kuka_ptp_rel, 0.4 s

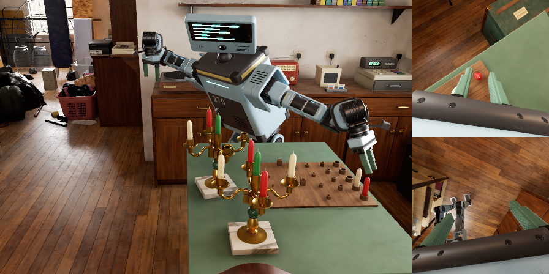R joints 158 83 -92 127 -63 115 -130, 320 -388 234, 0 0 -100, 0 -100 0, 110. L joints -15 69 79 79 43 -102 -126, 205 853 130, -6 45 -89, 99 14 0, 32. Torso joints 366. Base. Camera 1362 1376 702, -58 -72 -38, -78 63 1

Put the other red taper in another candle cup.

R: PTP_REL {A1 0.00, A2 -0.05, A3 0.00, A4 0.01, A5 0.02, A6 -0.01, A7 0.05}
L: PTP_REL {A1 0.09, A2 -0.62, A3 -1.24, A4 0.25, A5 0.19, A6 1.05, A7 0.62}
